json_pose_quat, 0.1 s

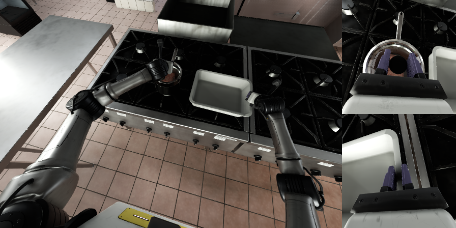R 706 -343 136, 77 5 -64, -3 -99 -10, 16. L 716 172 236, 84 1 -54, 1 -100 0, 40. Base. Camera 218 16 697, 40 11 -91, 26 -97 0
{"right": {"position": [0.706, -0.343, 0.136], "rotation": [0.042, -0.905, 0.035, -0.422], "gripper": 0.016}, "left": {"position": [0.716, 0.172, 0.236], "rotation": [0.001, -0.878, -0.004, -0.479], "gripper": 0.040}, "base": [0.000, 0.000, 0.000]}

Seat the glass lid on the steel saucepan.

{"right": {"rotation": [0.040, -0.905, 0.034, -0.422], "gripper": 0.013}, "left": {"position": [0.715, 0.172, 0.233], "gripper": 0.030}}
